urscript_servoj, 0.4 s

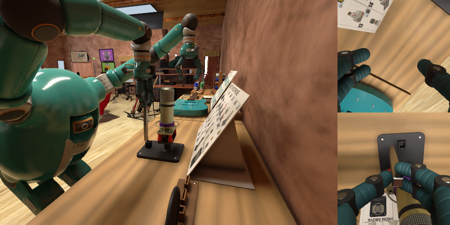R joints 152 52 -88 100 124 -88 -9, 433 -11 209, 0 4 -100, 3 100 4, 3, tips 0 -9 145, 12 9 146, -12 12 147. L joints 147 64 -85 68 -68 112 -114, 567 232 294, 0 0 -100, -88 -47 0, 58, tips 0 38 145, 12 -37 146, -12 -37 147. Torso joints 337. Base. Camera 657 -566 328, -22 94 -26, 97 23 -1
servoj([2.6490, 0.9006, -1.5339, 1.7472, 2.1631, -1.5302, -0.1600]) # right
rq_move(249) # right
set_thumb([0.000, -0.009, 0.145]) # right
set_index([0.012, 0.009, 0.146]) # right
set_middle([-0.012, 0.012, 0.147]) # right
servoj([2.5696, 1.1249, -1.4805, 1.1783, -1.1786, 1.9531, -1.9825]) # left
rq_move(137) # left
set_thumb([0.000, 0.038, 0.145]) # left
set_index([0.012, -0.037, 0.146]) # left
set_middle([-0.012, -0.037, 0.147]) # left
set_torso([0.337])
set_base([0.000, 0.000, 0.0000])

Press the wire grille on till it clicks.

servoj([2.6508, 0.8896, -1.5310, 1.7469, 2.1675, -1.5244, -0.1494]) # right
rq_move(255) # right
set_thumb([0.000, -0.004, 0.143]) # right
set_index([0.012, 0.010, 0.146]) # right
set_middle([-0.012, 0.004, 0.144]) # right
servoj([2.5694, 1.1257, -1.4803, 1.1797, -1.1783, 1.9520, -1.9819]) # left
set_thumb([0.000, 0.038, 0.146]) # left
set_middle([-0.012, -0.038, 0.147]) # left
